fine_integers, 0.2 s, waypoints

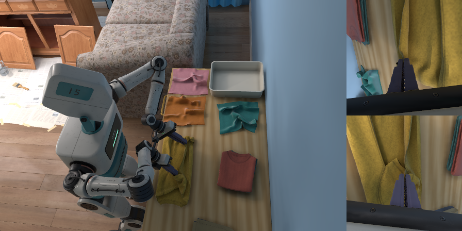R 398 -14 54, 47 0 -88, 87 -20 46, 3. L 422 184 39, 66 0 -75, -75 -11 -65, 3. Base. Camera 656 -701 1493, -18 58 -79, 98 14 -11
39752,-1389,5392,21625,17613,5375,319,42166,18358,3853,-19138,17153,-7127,277,0,0,0

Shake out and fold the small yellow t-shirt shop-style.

39034,-1398,4282,21688,17185,5680,146,41724,18273,3049,-18676,17060,-7385,22,-10,-1,1
